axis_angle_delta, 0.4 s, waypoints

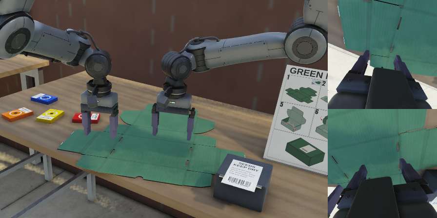R 298 8 67, 0 0 -100, -42 -91 0, 94. L 326 220 68, 0 0 -100, -42 -91 0, 71. Base. Camera -575 251 525, 90 -22 -39, -22 -98 5

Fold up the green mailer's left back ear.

right position: -0.1 0.1 -3.9; rotation: 0.28 -0.57 0.78 0.8
left position: -0.1 0.3 -3.9; rotation: 0.17 -0.36 0.92 0.6; gripper: 0.2
base: 0.0 0.0 0.0
